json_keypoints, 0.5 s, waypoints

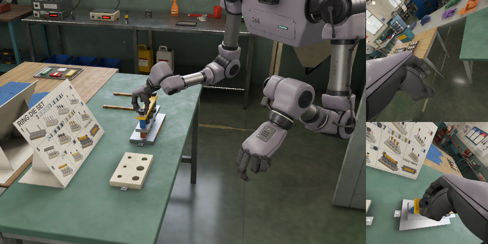R 358 -421 159, 0 0 -100, 32 -95 0, 25, tips 15 26 124, 22 66 125, 5 66 124, -12 43 56, -28 40 51. L 439 311 314, 0 0 -100, -100 0 0, 36, tips 15 -21 124, 23 -72 125, 5 -72 126, -11 -40 66, -27 -37 59. Base. Camera 1027 811 869, -51 -71 -48, -81 58 2
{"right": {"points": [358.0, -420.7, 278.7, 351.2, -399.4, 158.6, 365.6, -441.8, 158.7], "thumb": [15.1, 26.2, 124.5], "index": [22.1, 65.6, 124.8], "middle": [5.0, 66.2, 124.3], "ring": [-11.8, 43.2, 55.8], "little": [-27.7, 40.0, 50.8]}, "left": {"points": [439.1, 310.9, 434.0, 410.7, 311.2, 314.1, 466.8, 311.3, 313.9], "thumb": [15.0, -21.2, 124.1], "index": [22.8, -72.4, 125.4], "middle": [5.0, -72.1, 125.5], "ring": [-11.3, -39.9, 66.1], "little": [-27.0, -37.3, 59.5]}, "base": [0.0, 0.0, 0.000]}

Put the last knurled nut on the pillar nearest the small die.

{"right": {"points": [359.1, -422.2, 278.5, 366.8, -410.5, 158.4, 351.1, -435.9, 158.6], "thumb": [18.8, 61.0, 111.2], "index": [21.2, 50.3, 119.8], "middle": [5.0, 48.2, 116.0], "ring": [-11.7, 43.3, 55.8], "little": [-27.5, 40.1, 50.8]}, "left": {"points": [439.1, 310.4, 433.7, 410.5, 310.5, 313.8, 466.7, 310.6, 313.6], "thumb": [15.1, -21.4, 124.5], "index": [23.1, -71.7, 125.5], "middle": [5.0, -71.9, 125.6], "ring": [-11.3, -39.7, 66.0], "little": [-27.1, -37.3, 59.3]}, "base": [0.0, -0.1, 0.000]}
